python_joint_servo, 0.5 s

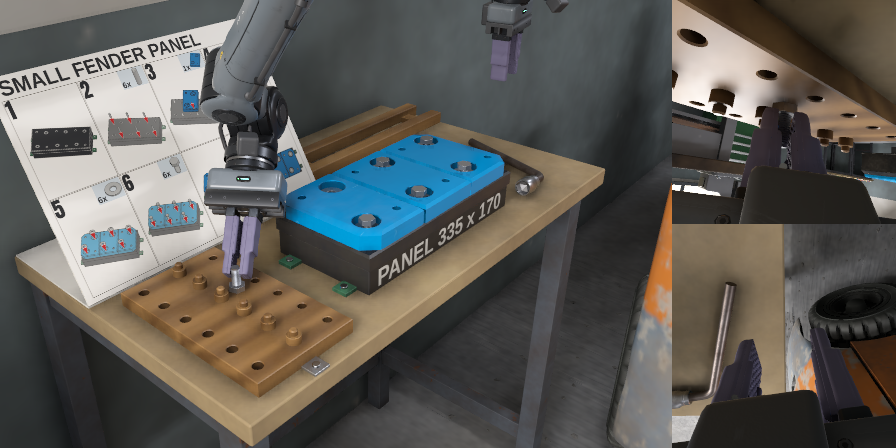R joints -13 30 -8 94 -62 -59 64, 289 -321 112, 0 0 -100, 17 -99 0, 40. L joints 10 17 -36 49 -38 -89 10, 253 350 26, -41 58 -71, -82 -57 0, 10. Torso joints 728. Base. Camera -362 831 511, 60 -64 -48, -74 -68 -1
right.servo_j([-0.230, 0.529, -0.140, 1.632, -1.078, -1.028, 1.124])
right.gripper.move(0.040)
left.servo_j([0.177, 0.300, -0.630, 0.859, -0.656, -1.552, 0.169])
left.gripper.move(0.010)
torso.move(0.728)
base.move(0.000, 0.000, 0.000)

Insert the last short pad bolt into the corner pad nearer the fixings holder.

left.servo_j([-0.068, 0.367, -0.393, 1.368, -0.871, -1.689, 0.154])
left.gripper.move(0.007)
